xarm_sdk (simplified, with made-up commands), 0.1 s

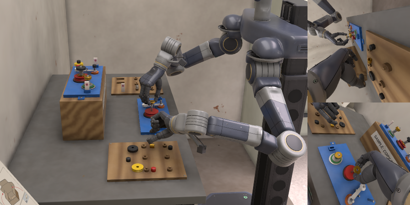R 460 16 68, 0 0 -100, 82 58 -1, 24, tips 15 27 124, 24 66 125, 6 67 125, -10 42 56, -22 42 50. L 492 284 49, 82 -21 -53, 25 97 1, 33, tips 16 -14 111, 16 -80 112, 6 -43 74, -10 -40 66, -22 -39 59. Base. Camera 587 1461 693, -9 -91 -40, -100 9 2
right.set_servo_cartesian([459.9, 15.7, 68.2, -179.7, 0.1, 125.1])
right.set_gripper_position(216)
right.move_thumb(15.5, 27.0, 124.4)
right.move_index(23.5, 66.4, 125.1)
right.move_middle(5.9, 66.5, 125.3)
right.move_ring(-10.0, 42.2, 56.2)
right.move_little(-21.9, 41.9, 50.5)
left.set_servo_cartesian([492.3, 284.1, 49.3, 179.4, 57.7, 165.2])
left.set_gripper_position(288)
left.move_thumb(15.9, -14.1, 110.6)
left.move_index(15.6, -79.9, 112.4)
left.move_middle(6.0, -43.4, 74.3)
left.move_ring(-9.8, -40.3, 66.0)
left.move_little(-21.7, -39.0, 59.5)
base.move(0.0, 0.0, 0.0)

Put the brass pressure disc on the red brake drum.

right.set_servo_cartesian([459.4, 16.3, 67.5, -179.6, 0.1, 125.1])
right.set_gripper_position(85)
right.move_thumb(16.3, 39.1, 121.4)
right.move_index(22.5, 59.9, 123.5)
right.move_middle(5.9, 60.2, 123.3)
right.move_ring(-10.5, 41.6, 56.9)
right.move_little(-21.3, 41.5, 50.7)
left.set_gripper_position(167)
left.move_thumb(16.9, -24.1, 106.6)
left.move_index(16.6, -69.9, 107.4)
left.move_middle(6.4, -43.1, 74.1)
left.move_ring(-9.8, -40.3, 66.1)
left.move_little(-21.5, -39.0, 59.6)
base.move(0.0, 0.1, 0.0)
